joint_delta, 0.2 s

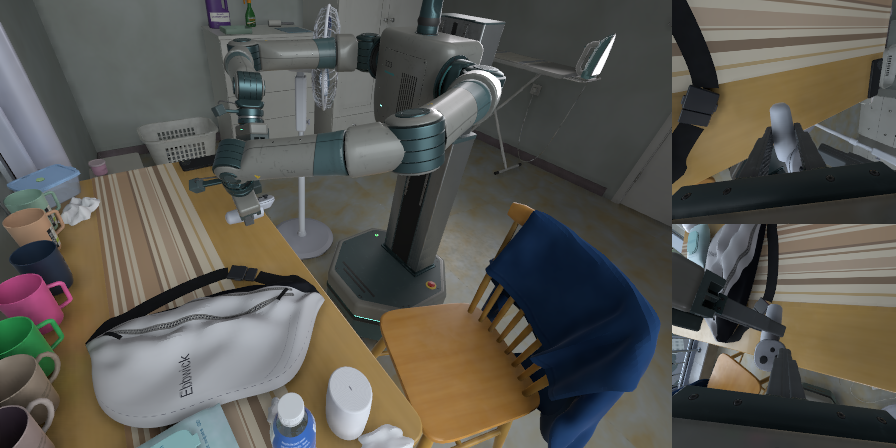R joints 87 25 -89 102 81 -65 80, 634 29 143, 19 39 -90, 2 -92 -39, 0. L joints 92 28 -106 74 126 -65 31, 680 80 102, -17 -48 -86, -1 -87 49, 37. Torso joints 632. Camera 885 787 633, -45 -64 -62, -84 54 6

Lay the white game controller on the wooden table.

R511535510526518490489501 L507481488494490499528490
